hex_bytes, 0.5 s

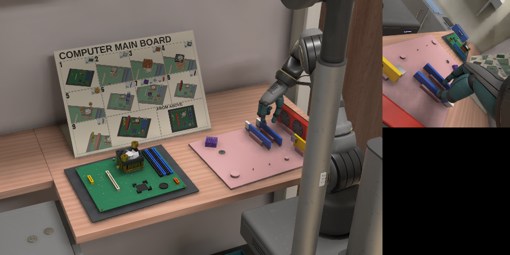R 236 897 1502, 0 100 0, -88 -1 -47, 9, tips 13 25 104, 13 55 106, 5 37 62. Base. Camera 1831, 1 52 85, 100 -1 0

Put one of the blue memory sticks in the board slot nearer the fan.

8017F98FB800800800E4E800800800800800800800800800800800800
